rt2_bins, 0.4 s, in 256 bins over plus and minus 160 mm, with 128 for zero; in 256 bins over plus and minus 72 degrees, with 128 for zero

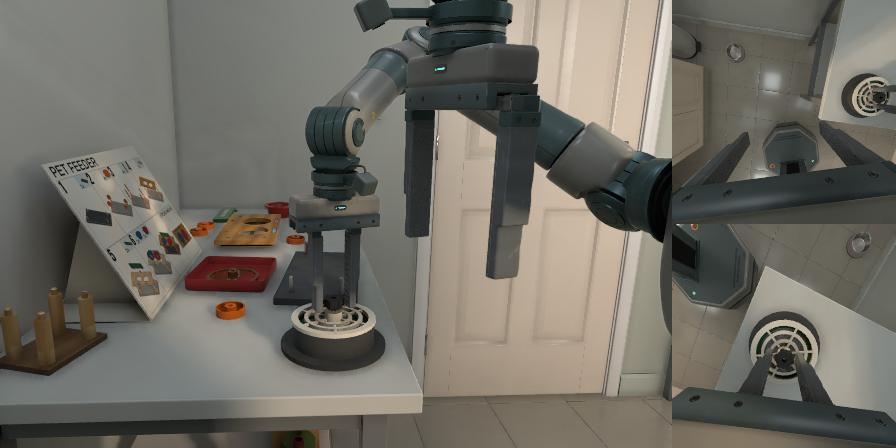R 569 -316 77, 0 0 -100, 100 2 0, 42. L 561 -12 249, 0 0 -100, 0 -100 0, 128. Camera 816 370 366, -33 -92 -22, -94 34 1

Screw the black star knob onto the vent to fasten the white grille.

0 128 128 128 128 128 212 171 128 128 128 128 128 128 0
